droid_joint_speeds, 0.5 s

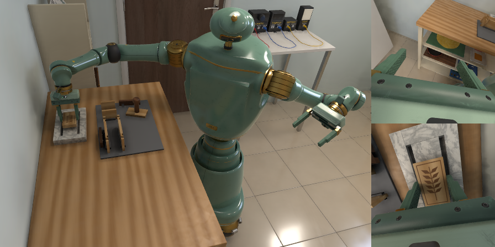R joints 84 70 -67 72 -122 104 -76, 541 -518 914, 15 15 -98, 71 -71 0, 55. L joints -44 30 96 140 -82 92 -62, 254 410 1063, 76 -44 -48, -51 -86 -2, 110. Torso joints 250. Base. Camera 1212 402 1728, -70 -36 -62, -50 86 6

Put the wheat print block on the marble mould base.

[-0.05, 0.00, 0.01, 0.00, 0.03, -0.06, 0.02, 0.59, 0.00, 0.00, 0.00, 0.00, 0.00, 0.00, 0.00, 0.00, 0.000, 0.000, 0.000, 0.000]
